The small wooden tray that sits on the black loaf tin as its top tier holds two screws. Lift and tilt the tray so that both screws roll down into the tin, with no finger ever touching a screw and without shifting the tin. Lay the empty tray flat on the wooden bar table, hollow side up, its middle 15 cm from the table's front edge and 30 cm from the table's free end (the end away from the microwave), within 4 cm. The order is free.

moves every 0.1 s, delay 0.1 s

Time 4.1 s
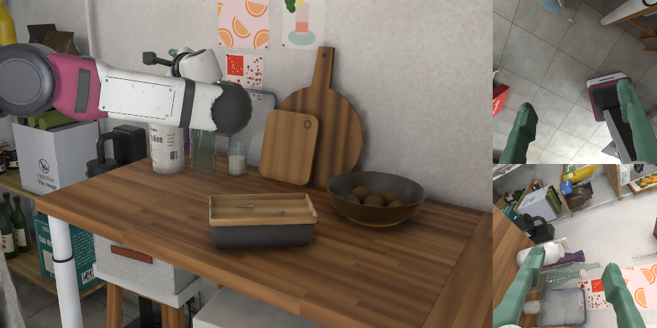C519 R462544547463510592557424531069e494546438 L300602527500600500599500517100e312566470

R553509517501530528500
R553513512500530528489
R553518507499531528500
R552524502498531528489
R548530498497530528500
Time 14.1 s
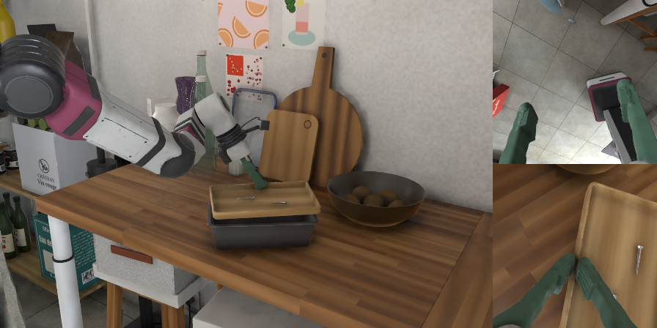C519 R514611524550586504508500400004e469571464 L301602527500600500599500517100e312566470

R501484501513502501500
R502478502519502502500
R503473503523502501500
R504470503526503501500
R503470503527503500500
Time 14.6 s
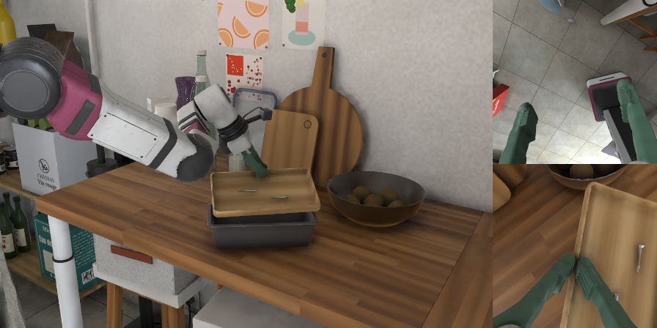C519 R515601525551582526504528404004e480568451 L300602527500600500599500517100e312565470

R503471503527504499500
R502474502527504498500
R501477500527504497500
R500479497527505496500 L500500500
R499482494527506495500
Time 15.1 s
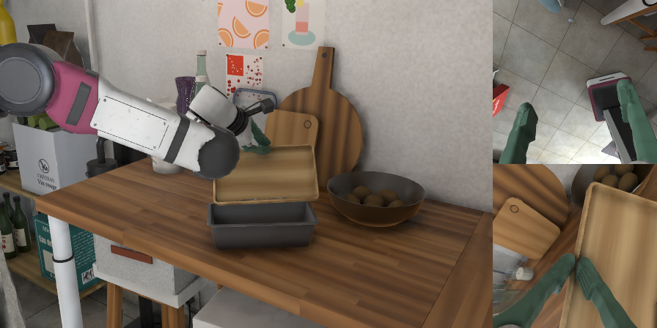C519 R517585526557554562500576435004e490560430 L300602527500600500599500517100e312566470

R499487490527506495500
R499491486527505495500
R498494482526504495500
R496498478525504495500
R495500475525504495500
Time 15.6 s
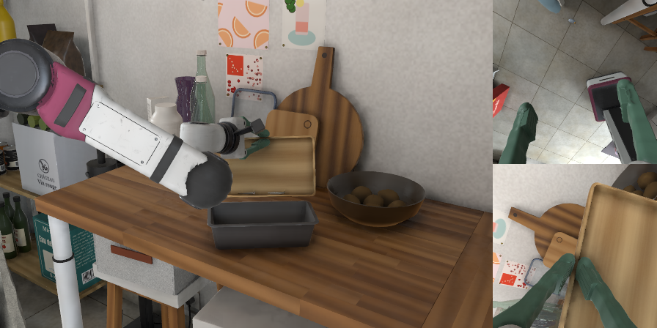C519 R516579520566517573503597474004e486568420 L301602527500600500599500517100e312566470

R494501473525504494500
R494501473524503494500
R494501475523502494500
R494502477521502495500
R495504479519502495500
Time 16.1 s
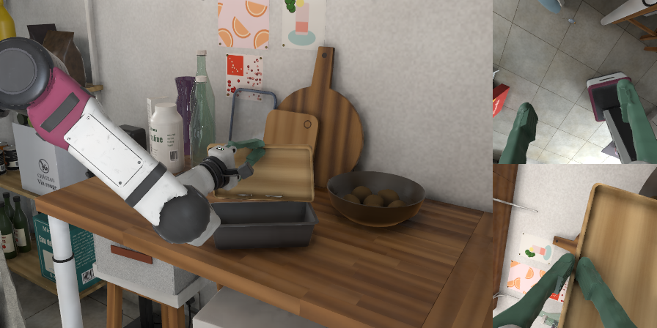C519 R512580506570477568514597519004e478577412 L301602527500600500599500517100e312566470

R495505482517501495500
R495505485515501496500
R497504489511501498500
R498503494507500498500
hold
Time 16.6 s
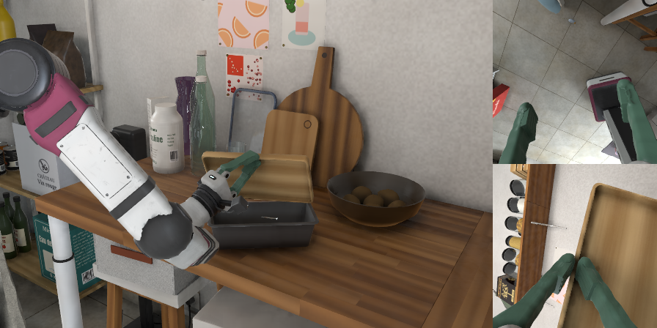C519 R509583497569453556522586546004e471583413 L301602527500600500599500517100e312566470

R500500499501500500500
hold
hold
hold
R499497502497500501500
